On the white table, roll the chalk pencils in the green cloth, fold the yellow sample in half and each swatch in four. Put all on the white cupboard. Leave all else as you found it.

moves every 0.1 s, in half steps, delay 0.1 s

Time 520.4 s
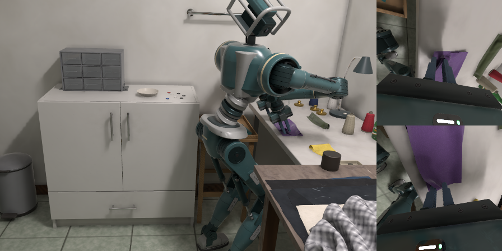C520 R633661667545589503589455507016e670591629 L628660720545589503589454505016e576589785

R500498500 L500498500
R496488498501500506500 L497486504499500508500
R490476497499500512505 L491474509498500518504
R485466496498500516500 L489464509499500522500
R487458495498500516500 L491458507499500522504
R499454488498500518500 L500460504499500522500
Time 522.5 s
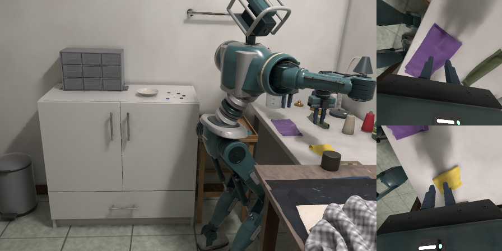C520 R656635631501600500600499508021e659573556 L640640711501600500588499547029e603574774

R500500500
hold
L500500500500498500503
L501502494500486500500
L500504486500474500504
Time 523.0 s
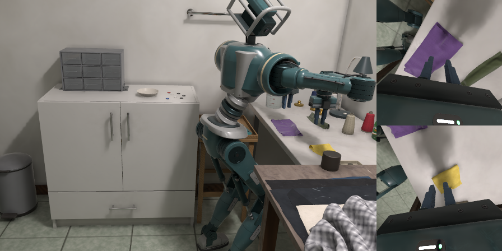C520 R657635630501600500600499508021e658573555 L640640710500600500587500549030e603574774

L499506474500470500500
L500508464500468500500
L499510456500468500500
L498512450500468500504
L498514448500468500500
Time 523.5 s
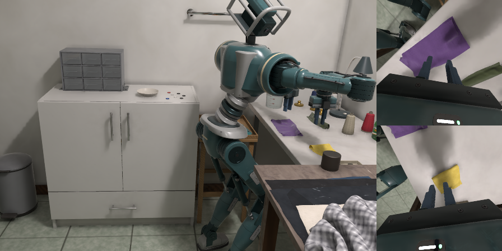C520 R657635630501600500600499508021e658573556 L640642702500600501570500571034e609576769

L500514448500468500500
L500514450500468500500
L499516454500470500503
L499518458500472500500e526510465
L499520460500474500500
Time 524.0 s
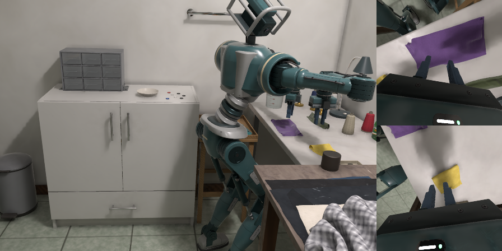C520 R657635630501600500600499508021e658573556 L640646688500600501546499589041e618581759

L501524460502474500500
L499528458502474500500
L499528458502474498500
L499526462502476498503
L500524466500476500500
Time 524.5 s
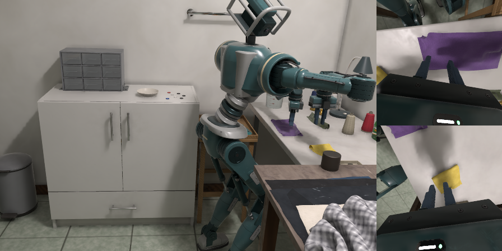C520 R657635630501600500600499508021e658573556 L640653677500600503522498598041e624585748

L500522470500474500503
L501516478502474500500
L501510488502476500500
L500506496
L500502498500496500500
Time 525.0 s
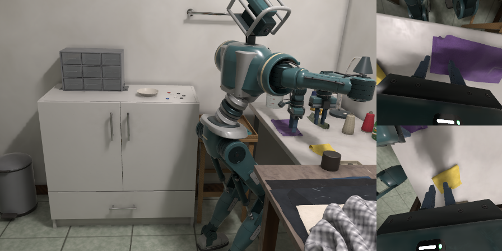C520 R657635630501600500600499508021e658573556 L640658670500600504498496600045e627590740

hold
hold
L500506500500498500497
L498512498500496500500
L498518498500496500500
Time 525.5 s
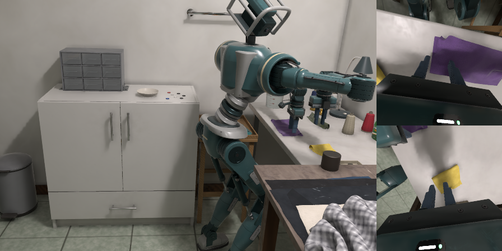C520 R657635630501600500600499508021e658573556 L640659670500600504495496600043e627591740

L500520498500496500500
L500516498
L500512498
L500510500498500500500
L500508500
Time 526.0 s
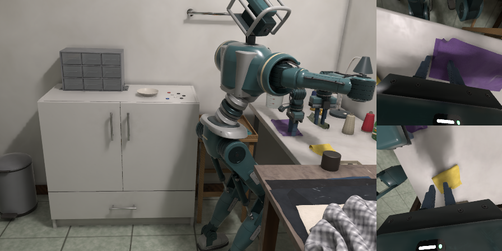C520 R657635630501600500600499508021e658573556 L640663669499600504492496600042e627594739

hold
hold
L500502500500500500496
hold
hold
L500502500500500500497
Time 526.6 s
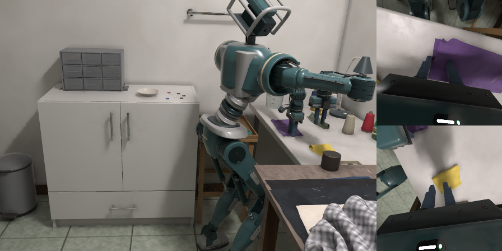C520 R657635630501600500600499508021e658573556 L640664669499600503492497600039e626594739

hold
hold
L500500500498500500497
hold
hold
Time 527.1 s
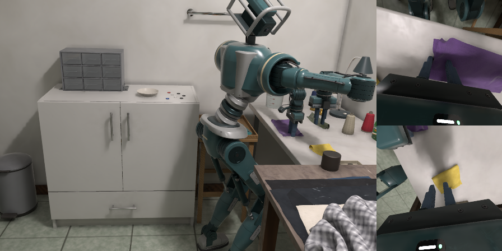C520 R657635630501600500600499508021e658573556 L640664669499600503492497600033e626594739

hold
L500502500500500500497
hold
hold
hold
L500502500500500500496
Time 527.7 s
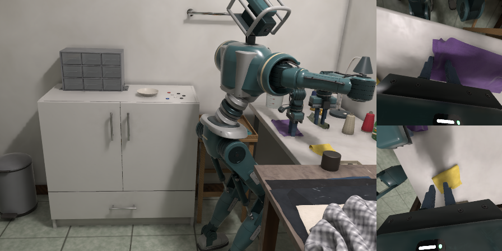C520 R657635630501600500600499508021e658573556 L640664669499600503492497600030e626594740

hold
hold
hold
L500502500500502500496
hold
L500502498500500500500
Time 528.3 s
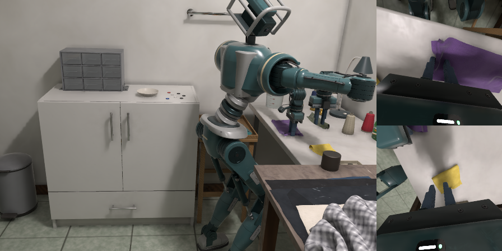C520 R657635630501600500600499508021e658573556 L640664669499600503493497600022e626594740

hold
hold
L498502500500500500496
hold
hold
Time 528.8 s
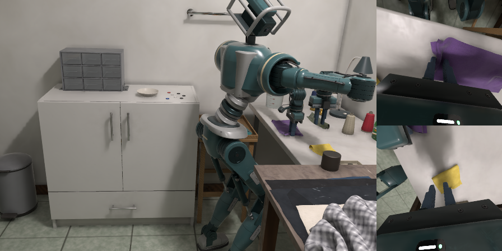C520 R657635630501600500600499508021e658573556 L640664669500600503493497600018e626594739

hold
hold
hold
L500502500500500500495
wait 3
L500502500500500500495
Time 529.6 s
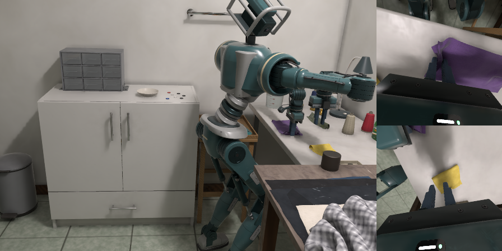C520 R657635630501600500600499508021e658573556 L640664669500600503493497600014e626594739

hold
L500502500500500500497
hold
L500502502500500500497
hold
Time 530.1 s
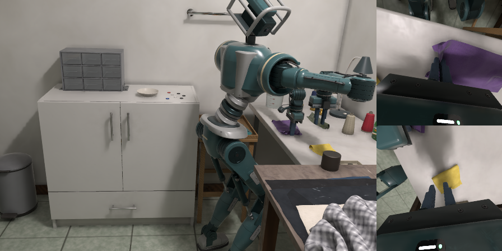C520 R657635630501600500600499508021e658573556 L640664669500600503493497600004e626594739

hold
L500502500
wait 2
L500490502
L500478504500502500500
L500468504
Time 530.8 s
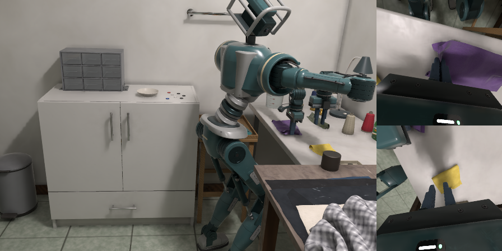C520 R657635630501600500600499508021e658573556 L640662670500600503493497600003e626594740

L499462506500502500500
L499462512
L500466516496500500500
L500468520494500501500
L499470522494500501500
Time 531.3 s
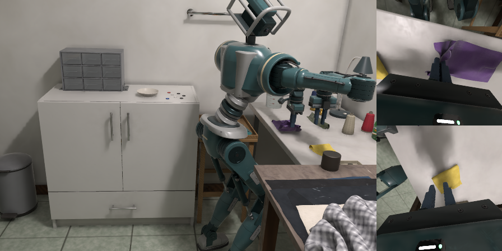C520 R657635630501600500600499508021e658573556 L640653673500600501494499600003e626589744

L500478520494500501500
L500486514494500499500
L501492506
hold
L500500500
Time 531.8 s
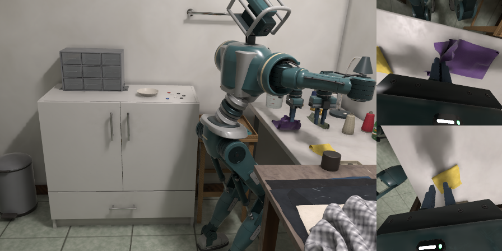C520 R657635630501600500600499508021e658573556 L640648676501600497494503600003e623586751

hold
L500500502
L499496508494502501500
L500492516490502499500
L499488528488502499500
L498484536488502499500
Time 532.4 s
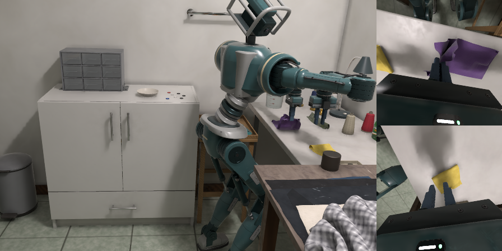C520 R657635630501600500600499508021e658573556 L639647679501600492495508600003e621586754

L499486540488500499500
L499490542488500499500
L499496542486500500500
L499502538486500498500
L499506538486500498500
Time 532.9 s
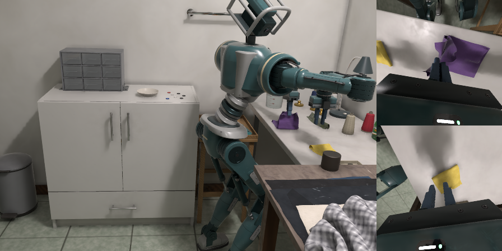C520 R657635630501600500600499508021e658573556 L639644690501598480496520598003e609586768

L501508538486500500500e448500540
L501510538484500500500
L500512536484500498500
R500500500 L498514536486500498500
L498518536488500499500
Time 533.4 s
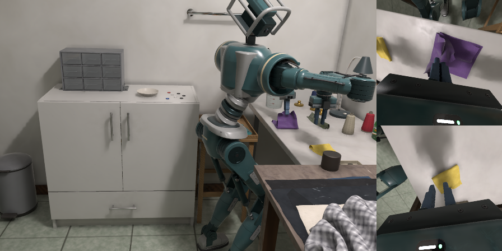C520 R657635630501600500600499508021e658573555 L639647701503594466496534594003e594588778

L498524536488500499500
L498526534490500499500
L497520527488500499500
L500514516490500499500
L501508508494500499500
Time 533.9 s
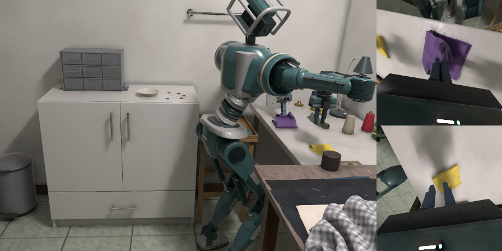C520 R657635630501600500600499508021e658573555 L638652709503589455497545589003e583591783

hold
hold
hold
hold
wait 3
L501506506498500500500
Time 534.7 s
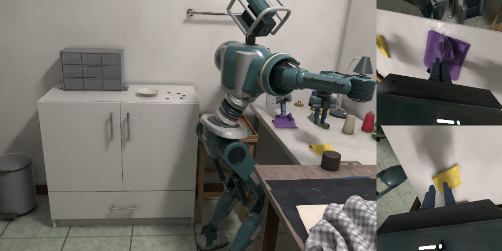C520 R657635630501600500600499508021e658573556 L638653710503589454497546589003e581591783

L499514512496498500500
L500516516494498501500
L500516514
L500516514496498500500
L502516514496498500500
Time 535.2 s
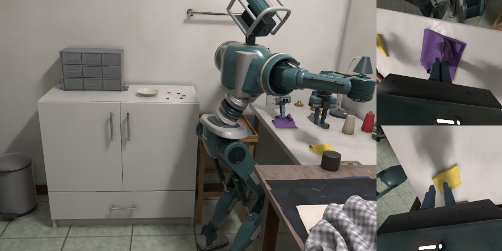C520 R657635630501600500600499508021e658573556 L638656713503587451496549587003e579593784

L501508510
L500502502498500500500
hold
hold
hold
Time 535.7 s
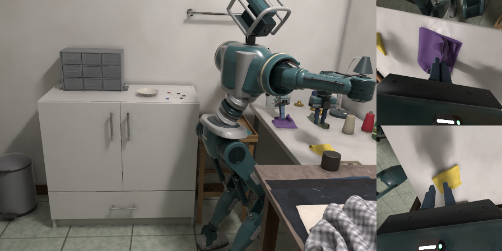C520 R657635630501600500600499508021e658573556 L639658714504586449495551586003e577593784

hold
hold
L500500498
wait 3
L498500500500500500510
L498500500500500500506
hold
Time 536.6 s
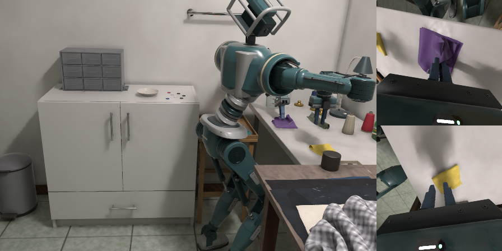C520 R657635630501600500600499508021e658573556 L638658714504586449495551586009e577593784

hold
L502500502500500500497
hold
L500498500500500500510
hold
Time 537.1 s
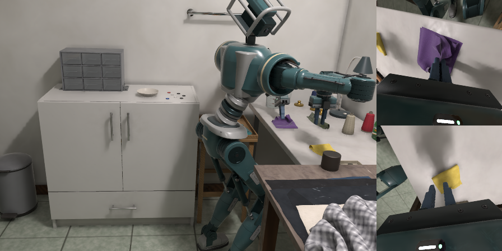C520 R657635630501600500600499508021e658573556 L639658714504586449495551586003e577593784

L500498502500500500514
hold
L499496506
L497492512502500500500
L498486520504500500504
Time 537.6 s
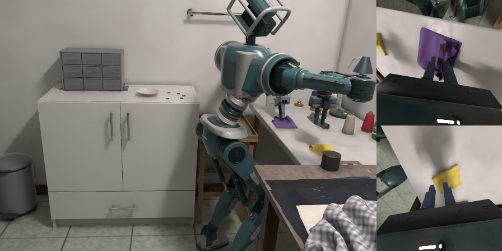C520 R657635630501600500600499508021e658573556 L638658715503586449495551586020e577593784

L499480526506500501500
L499478526506500501500
L499476522504500500500
L500474516508500501503
L501470510516500502500
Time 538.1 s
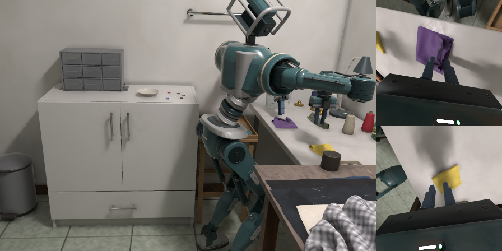C520 R657635630501600500600499508021e658573556 L638652721503588453495547588024e574590786

L503468506520500502500
L503466508522500501500
L503466508522500501500
L505466507522500501500
L505472505523502503503
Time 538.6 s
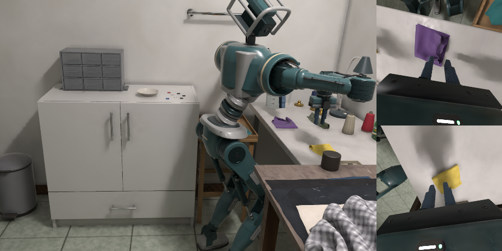C520 R657635630501600500600499508021e658573556 L639643724503595470494530595027e578584786

L503480506523500503500e531478492
L501490506518500502500e522480495
L500496502
hold
hold
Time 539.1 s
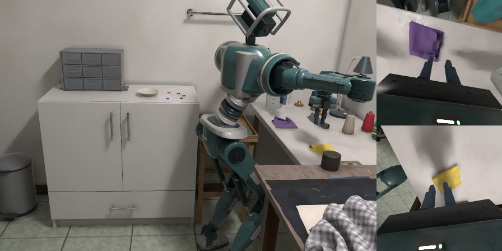C520 R657635630501600500600499508021e658573556 L639639725501599487494513599030e585580784

hold
L500500500
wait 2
L500502498504514500500
L498504496506528497500
L497506492506534497500
L495508489506534499497
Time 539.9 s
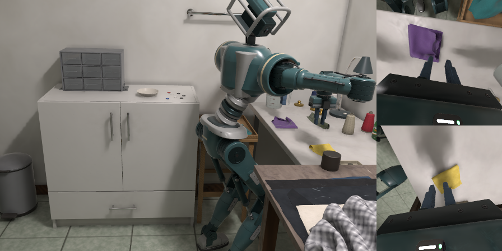C520 R657635630501600500600499508021e658573556 L639639725500599488505512599030e586580783

L494510485506534499500
L494512481506534497500
L493514479506532497500
L493514479506532497500
L494514481506532497500
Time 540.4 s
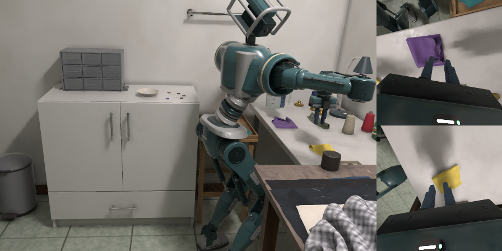C520 R657635630501600500600499508021e658573556 L638642720499600494536506593027e591581781

L496514480506534497500
L496514482506534499500
L496514482506532499500
L496514484502532498500
L496514486500532500500
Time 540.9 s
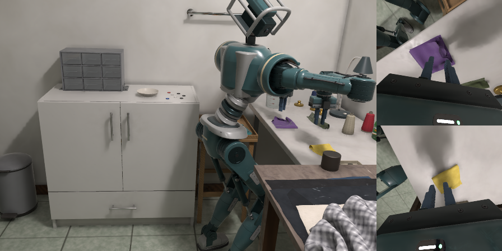C520 R657635630501600500600499508021e658573556 L636646715500600500563500577027e597582778

L496514486500532500500
L498514486500534500500e513496492
L498514486500532500500e513500490
L498514486500532498500e509504493
L496514486500532500500
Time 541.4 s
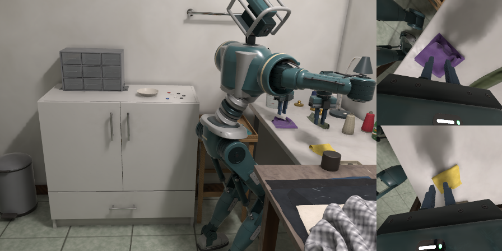C520 R657635630501600500600499508021e658573556 L636650711500600501584500554027e600583776

L499514488500532500500
L499516490500532500500
L497516492500532500500
L499516494500532500500
L500518498500530500500
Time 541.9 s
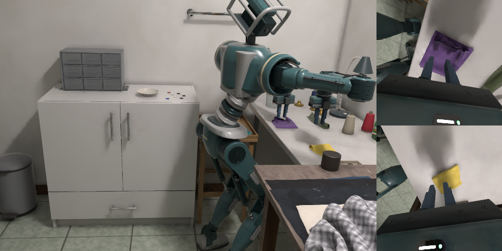C520 R657635630501600500600499508021e658573556 L635654708500600501597500525027e602585774

L498520502500520500500
L499520508500510500500
L500518514500506500500
L498516516
L498512520498502500500
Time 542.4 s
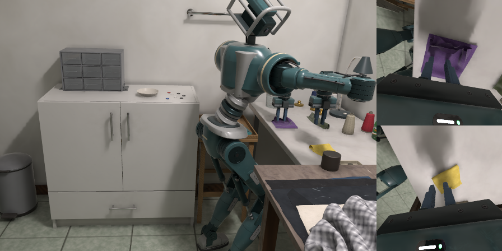C520 R657635630501600500600499508021e658573556 L635659710500600501600500508027e602587774

L499506524
L499502526
L497502527
L499502524502500500497
L498504520502500498496
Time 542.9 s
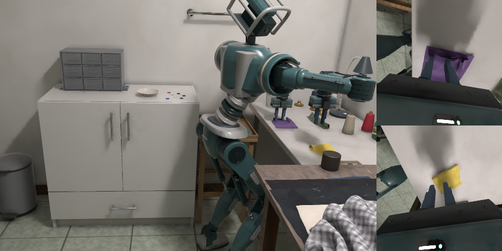C520 R657635630501600500600499508021e658573556 L634661716500600500600500507027e596586777

L500506514500500500509
L499510508
L501510506
L501508506
hold
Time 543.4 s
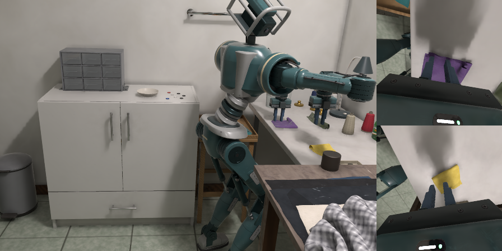C520 R657635630501600500600499508021e658573556 L634663720500600500600500507026e594587779

L498502500
hold
L500502500
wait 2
L503502506
L506502513
